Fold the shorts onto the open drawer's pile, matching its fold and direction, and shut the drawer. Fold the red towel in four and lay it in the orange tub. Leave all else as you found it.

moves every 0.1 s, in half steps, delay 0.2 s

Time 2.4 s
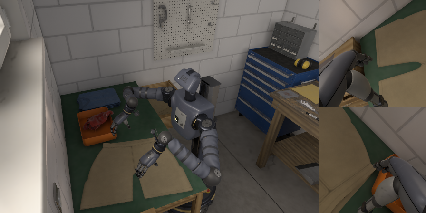C535 R435762548500600500413500450096t515488623i521606624m504606625r487607622l472604602e439738636 L483751457500600500587500550096t515512623i521394624m504394625r487393622l472396602e567742437

hold
R501500499 L501500499
R502500496 L504500499 B500500498
R502500496500498500500 L506500497 B500500495
R502500496 L506500497500498500500 B500500492
R500500494 L506498497 B500500490
R502500490500498500500 L510498493500498500500 B500500488
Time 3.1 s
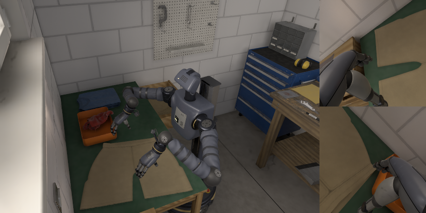C535 R435762548500600500413500450096t515488623i521606624m504606625r487607622l472604602e439738636 L483751457500600500587500549096t515512623i521394624m504394625r487393622l472396602e567742437

R503500483500496500500 L514500489500496500500 B500500486
R505498479500496500500 L520500486500494500500 B500500484
R505498476500494500500 L523500487500494500500 B500500482
R506500475500494500500 L526500484500494500500 B500500481
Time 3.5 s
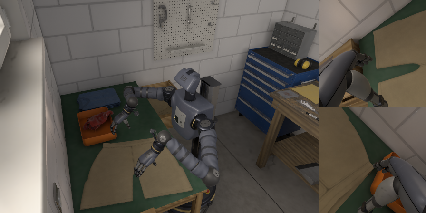C535 R434762550500600500412500452096t515488623i521606624m504606625r487607622l472604602e440738638 L481751458500600500588500548096t515512623i521394624m504394625r487393622l472396602e565741436

R508500471500494500500 L527500482500494500500 B500500479
R507500466500492500500 L532500478500492500500 B500500478
R507500463500492500500 L533500477500492500500 B500500477
R508500462499492501500 L535500476500492500500 B500500477
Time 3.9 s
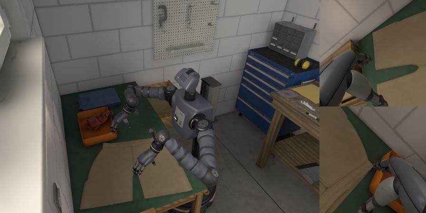C535 R434762552500600500412500453096t515488623i521606624m504606625r487607622l472604602e442738640 L480751459500600500588500547096t515512623i521394624m504394625r487393622l472396602e564741436

R510500461499490501500 L538500476500492500500 B500500476
R510500461500490500500 L539500474500490500500 B500500476
R508500459500490500500 L539500474500490500500 B500500476
R510500458500490500500 L539498474500490500500 B500500476
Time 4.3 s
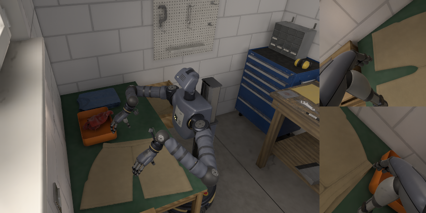C535 R434762552500600500412500453096t515488623i521606624m504606625r487607622l472604602e445738641 L479751459500600500588500547096t515512623i521394624m504394625r487393622l472396602e564739435

R510500458500490500500 L540498473500490500500 B500500476
R510498458500492500500 L539500474500490500500 B500500477
R508498459500492500500 L539500474501492499500 B500500478
R508500459499490501500 L539500474501492499500 B500500479
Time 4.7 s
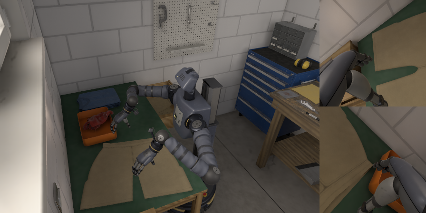C535 R434762553500600500412500453096t515488623i521606624m504606625r487607622l472604602e448738642 L479751459500600500588501547096t515512623i521394624m504394625r487393622l472396602e565735435

R508500462499490501500 L538500476500492500500 B500500481
R510500463500492500500 L533498477500492500500 B500500482
R508500465499494499500 L532500478500492500500 B500500484
R507500469499494499500 L530500480499492499500 B500500485
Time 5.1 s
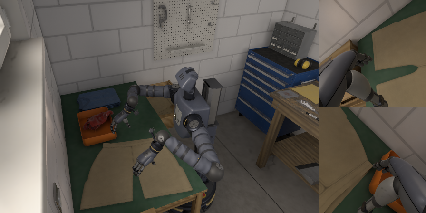C535 R434762552500600500412500452096t515488623i521606624m504606625r487607622l472604602e451737642 L479751459500600500588500547096t515512623i521394624m504394625r487393622l472396602e569730436

R505500473500494500500 L527500482500492500500 B500500488
R506500475500494500500 L524500485500494500500 B500500490
R505500476500494500500 L522500485500496500500 B500500493
R503500480500494500500 L519500488500496500500 B500500494
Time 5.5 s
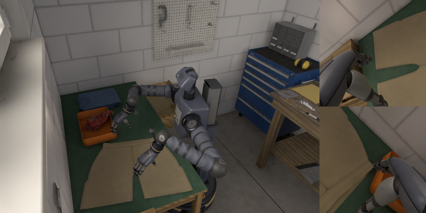C535 R434762551500600500412500452096t515488623i521606624m504606625r487607622l472604602e453737641 L480751458500600500588500548096t515512623i521394624m504394625r487393622l472396602e573725438

R503500486 L513500490500496500500
R505500490499498501500 L509500495
R503498492 L509498495500498500500
R502500493500498500500 L507498496
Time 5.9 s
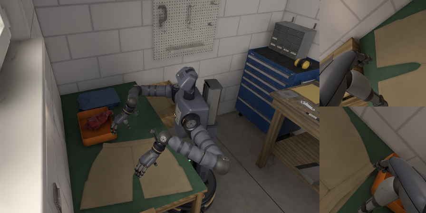C535 R435762549500600500413501451096t515488623i521606624m504606625r487607622l472604602e454737639 L482751457500600500587500549096t515512623i521394624m504394625r487393622l472396602e577722439

L504500499
hold
L500500500
hold
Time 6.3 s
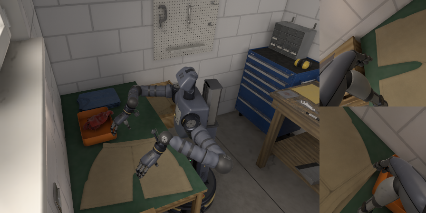C535 R435762547500600500414500449096t515488623i521606624m504606625r487607622l472604602e453737638 L484751456500600500587500550096t515512623i521394624m504394625r487393622l472396602e579721440

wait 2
R499500499t500507501i500493501m500492500r500493500l500495503 L492500497t500493501i500507501m500508500r500508500l500505503
R493500496500502500500t500512501i500488501m500488500r500488500l500491505 L479500492500502500500t500489501i500512501m500512500r500512500l500509505
R489500491500504500500t500512501i500487501m500488500r500488500 L461502482500504500500t500488501i500513501m500512500r500512500
R485502487500506500500t500512500i500489500m500488500r500488500l501490504 L447502476500506500500t500487500i500512500m500512500r500512500l501510504
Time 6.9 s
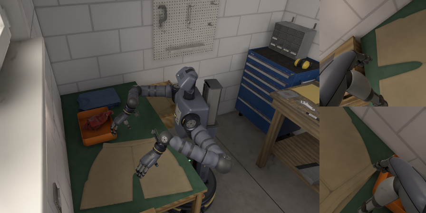C535 R435762547500600500414500449096t515489623i521604625m504605625r487605622l472604603e453737638 L483751456500600500586500550096t515511623i521396625m504395625r488395622l472396603e578721440

R481502485500506500500i500494500m500493500r500494500l501492503 L433504473500506500500t500494500i500502500m500502500r500506500
R478502485500508500500t500509500i500496500m500498500r500494500 L425506469500508500500t500490500i500504500m500503500r500507500l500506502
R476504484500508500500t500504500i500498500m500497500l500496501 L419508466500508500500t500496500i500502500m500503500r500503500l500505501
R476506484500508500500t500507500i500497500r500495500l500497500 L419510466499508501500t500496500i500504500m500505500r500504500
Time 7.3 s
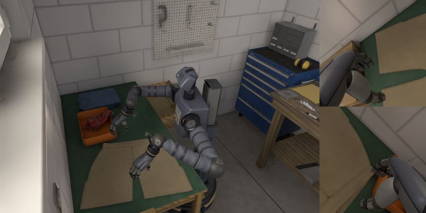C535 R432763545500600500412500453070t515504624i521589626m504589625r488590622l473591608e453736635 L473751451500600500588500547070t515496624i521411626m504410625r488410622l473409608e567727437

R475506485500508500500t501518499i500491500m500494500r500497500 L420512471499508501500i500504500m500505500l500502500
R476506484499510501500t500502500i500499500m500499500 L422514472499508501500t500493500m500501500
R476508484499510501500t500496500i500499500m500498500 L423516474499508501500t501482499i500508500m500504500
R476510487500508500500i500502500 L424516475499510501500t500501500i500501500m500502500
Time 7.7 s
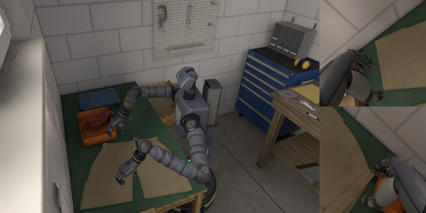C535 R427764541501600500409501458057t515514624i521585626m504586625r488585622l473586609e453736631 L455754444501600501591499541062t515491624i521414626m504413625r488414622l473414609e550736435

R476510487500508500500 L426516477499510501500i500499500
R476510487500510500500t500498500 L427518478499508501500e439514517
R476510487500510500500 L431520480499508501500e444506517
R476512487501508501500 L433522481499508501500
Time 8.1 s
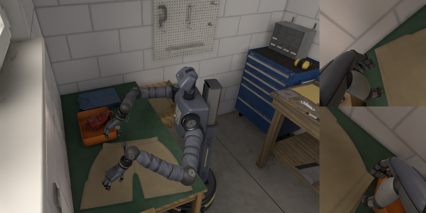C535 R422766538500600500407500464059t515510624i521584626m504585625r488585622l473587609e453736626 L439757439501600500594499535054t515486624i521417626m504416625r488415622l472413609e534742438

R479514487501508501500 L434524482499508501500
R478516488500508500500 L435526484499508501500
R476518489499508501500 L438532487500508503500
R476522489499508501500 L438538490501506501500
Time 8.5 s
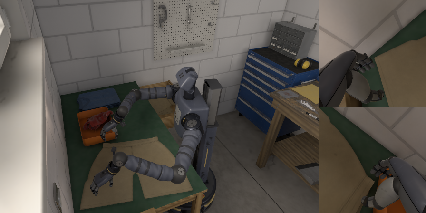C535 R417768535500600501404500471060t515510624i521584626m504585625r488585622l473587609e453736621 L425762435501600500596499529059t515490624i521416626m504416625r488415622l472413609e521744443

R478526491500508500500 L442542491500506500500
R479530492500506500500 L446544493499506501500
R482528495500506500500 L455542496499506501500
R486524494 L462538497499506501500
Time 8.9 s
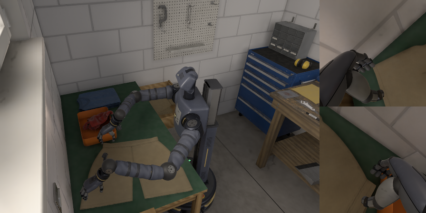C535 R412773533500600500403500476060t515510624i521584626m504585625r488585622l473587609e454737617 L411770432501600501597499524059t515490624i521416626m504416625r488415622l472413609e510745449

R490516495500504500500 L472526499
R493510498 L483516499
R497504500 L493506501
hold
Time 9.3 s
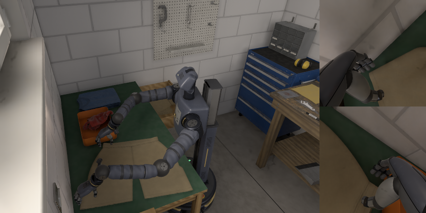C535 R408778532501600500402501480060t515510624i521584626m504585625r488585622l473587609e454739615 L403778431500600500598500520059t515490624i521416626m504416625r488415622l472413609e502746455

hold
L501500499
R500500500
R499504501 L497504500
R497510500 L494508500
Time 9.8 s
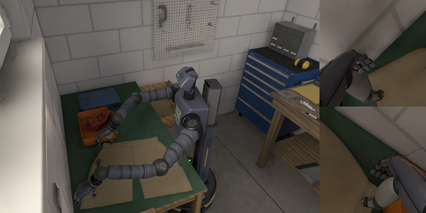C535 R408779531500600500402500480060t515510624i521584626m504585625r488585622l473587609e454740614 L402779431500600500598500520059t515490624i521416626m504416625r488415622l472413609e501746456

R494516500 L492514500
R496520498e503518497 L490518498
R497520500 L493522498
R497520500 L494520500
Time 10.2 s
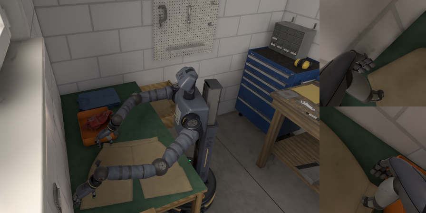C535 R407781531500600500402500480060t515510624i521584626m504585625r488585622l473587609e455740614 L401781431500600500598500520059t515490624i521416626m504416625r488415622l472413609e500747457

R497518500 L496518498
R499518499 L497518500
R500516500 L497516500
R500512500 L500512500
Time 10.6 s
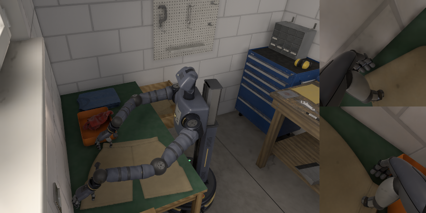C535 R406785531500600500402500480060t515510624i521584626m504585625r488585622l473587609e455743614 L400785431500600500598500520059t515490624i521416626m504416625r488415622l472413609e498748458

hold
hold
hold
hold
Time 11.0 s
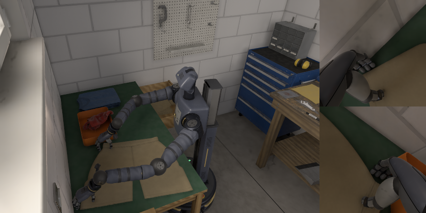C535 R406787531500600500402500480060t515509624i521584626m504585625r488585622l473587609e455745614 L399787431500600500598500520059t515490624i521416626m504416625r488415622l472413609e498749459

R500504500 L500504500
R500506500 L500506500t500501500
R500506500
hold
R500506500t500499500
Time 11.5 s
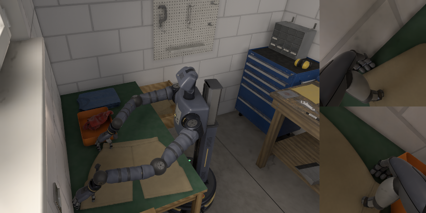C535 R406788531500600500402500480060t515510624i521584626m504585625r488585622l473587609e455745613 L399788431500600500598500520059t515490624i521416626m504416625r488415622l472413609e498749459

L500506500
Rt500504500i500496500m500496500r500496500l500495500 Lt500496500i500503500m500504500r500504500l500505500
R503504500t500505500m500495500r500495500 L503504500t500495500i500504500m500505500r500505500
R506504500i500495500m500495500r500495500l500495500 Li500504500m500505500r500505500l500505500
R506504503t500505500i500495500m500495500r500495500l500495500 L506502500t500495500i500505500m500505500r500505500l500505500
R504504502t500504500i500495500m500495500r500495500l500495500 L506502500i500505500m500505500r500505500l500505500
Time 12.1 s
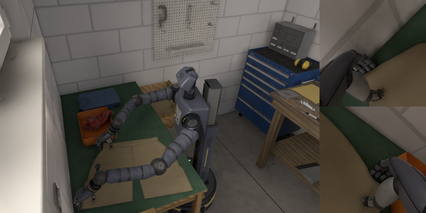C535 R407788531501600500402501480054t515512624i521581626m504581625r488581622l473582609e455745613 L400788431500600500598500520054t515488624i521419626m504420625r488418622l472418609e498749459

R504504502t500504500i500495500m500495500r500495500l500495500 L506504500t500496500i500505500m500505500r500505500l500505500
R507504502t500504500i500494500m500495500r500495500l500495500 L506504500t500496500i500506500m500505500r500505500l500505500
R507504502t500504500i500494500m500495500r500495500l500495500 L506504500t500496500i500506500m500505500r500505500l500505500
R504504502t500504500i500494500m500495500r500495500l500495500 L506504500t500496500i500506500m500505500r500505500l500505500
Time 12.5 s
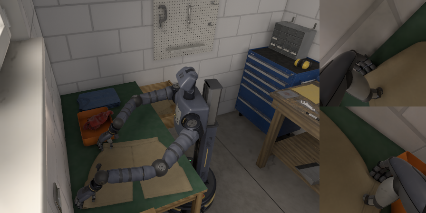C535 R408788531501600500402501480044t515516624i521575626m504575625r488576622l473576609e455745614 L401788431500600500598500520044t515484624i521424626m504425625r488424622l472424609e500750457

R504504502t500504501i500494500m500495500r500495500l500495500 L506504500t500496500i500506500m500505500r500505500l500505500
R506504503i500493500m500495500r500495500l500495500 L507504502t500496500i500506500m500505500r500505500l500505500
R506504503t501504500i500493500m500495500r500495500l500495500 L507504502t500496500i500507500m500505500r500505500l500505500
R506504503t501506500i500493500m500495500r500495500l500495500 L506504500t500496501i500507500m500505500r500505500l500505500
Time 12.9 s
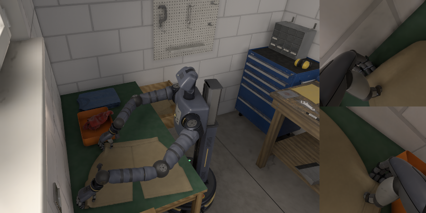C535 R409787532500600500402500480034t514521624i521569626m504569626r488570622l473570609e455745615 L402788432500600500598500520033t515479624i521431626m504431625r488430622l472430609e502750456

R506504503t500506500i500492500m500495500r500495500l500495500 L506504500t500496501i500507500m500505500r500505500l500505500
R507504502i500492499m500494500r500495500l500495500 L507504502t500496500i500507499m500506500r500505500l500505500
R507504502t500506500i500491499m500494500r500495500l500495500 L507504502t500494500i500508500m500506500r500505500l500505500
R506506503t500506500i500492499m500494500r500494500l500495500 L506504500t500494500i500507500m500506500r500505500l500505500
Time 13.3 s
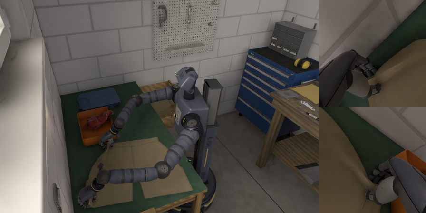C535 R411787532500600500402500480021t515526625i521561626m504563626r488564622l472564609e455745616 L404787432500600500598500520022t515474625i521438626m504437626r488436622l472436609e503751455

R506506503t501506500i500493500m500494500r500494500l500495500 L506504500t500495500i500506500m500506500r500505500l500505500
R506506503t501506500i500493499m500494500r500494500l500495500 L506504500t500494500i500508499m500506500r500505500l500505500
R506506503t500507499i500491498m500494499r500494500l500495500 L506504500t500493499i500508498m500506499r500505500l500505500
R507506502500500500500t500507499i499495498m500493499r500494500l500495500 L507504502t500493499m500507499r500505500l500505500
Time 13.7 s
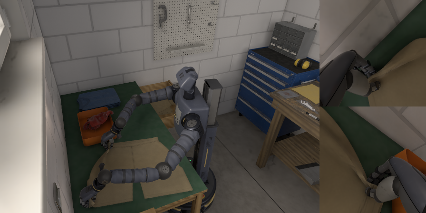C535 R412787532500600500402500480009t515532625i522556627m504556626r488557622l472558609e455745616 L405787432500600500598500520009t515469625i521445626m504444626r488442622l472442609e505752454

Rt500508499m500494499r500494499l500495500 Lt500496499m500507499r500505500l501505500
Rt500506500m500494500r500494499l501495500 Lt500497499i500502499m500507499r500506500l501505500
Rt501510497i499492497m500497498 Lt501485496i499508497m500505497r500506500
Rt502523492i499485494m500493496r500498500 Lt502473490i498514494m501508495
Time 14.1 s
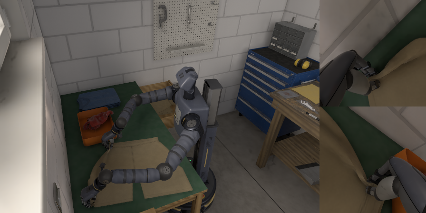C535 R413787532500600500402500480003t515535625i521552626m504552626r488550622l472551609e455745617 L406787432500600500598500520004t515468625i521449626m504448627r488448622l472448609e506752453

Rt504535484i498480491m501489494 Lt504464483i497520491m501510493
Rt505537482i497479490m501488494 Lt503465484
hold
Lm501509495
